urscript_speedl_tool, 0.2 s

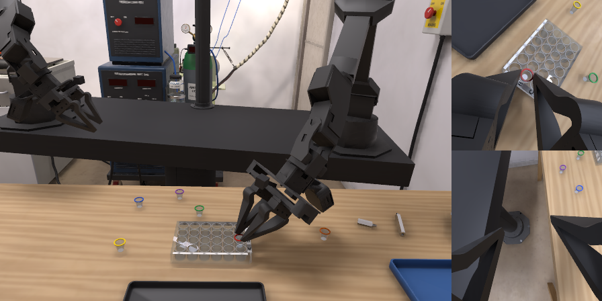R -290 242 683, 63 78 6, 17 -6 -98, 66. L 42 330 426, -58 77 -26, -43 -1 90, 18. Camera 364, 1 40 92, 100 -3 0

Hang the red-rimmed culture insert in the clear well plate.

speedl(in_tool([0.000, 0.000, 0.000, 0.00, 0.00, 0.00]), a=5) # right
rq_move(0) # right
speedl(in_tool([-0.005, 0.001, 0.003, 0.00, 0.00, 0.00]), a=5) # left
rq_move(191) # left
